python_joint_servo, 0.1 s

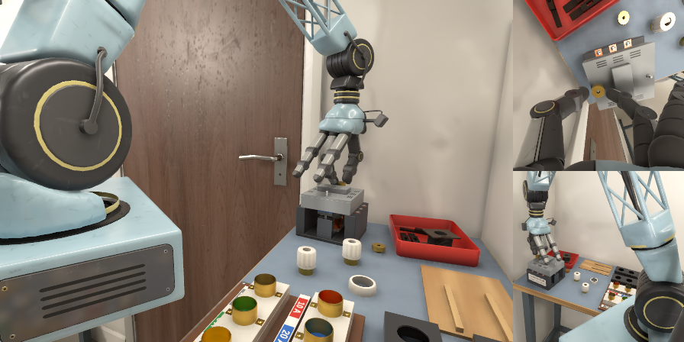R joints -33 26 -31 111 18 49 166, 641 79 135, -3 0 -100, -99 -11 3, 29, tips 0 -29 176, 30 124 157, 0 24 178, -30 125 157. Torso joints 480. Camera 88 -397 264, 53 83 -17, 84 -54 0
arm.servo_j([-0.574, 0.455, -0.548, 1.940, 0.309, 0.863, 2.896])
arm.gripper.move(0.029)
arm.move_thumb(0.000, -0.029, 0.176)
arm.move_index(0.030, 0.124, 0.157)
arm.move_middle(0.000, 0.024, 0.178)
arm.move_ring(-0.030, 0.125, 0.157)
torso.move(0.480)

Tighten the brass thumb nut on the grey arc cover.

arm.servo_j([-0.569, 0.453, -0.541, 1.940, 0.302, 0.864, 2.868])
arm.gripper.move(0.025)
arm.move_thumb(0.000, -0.025, 0.176)
arm.move_index(0.030, 0.125, 0.157)
arm.move_middle(0.000, 0.022, 0.178)
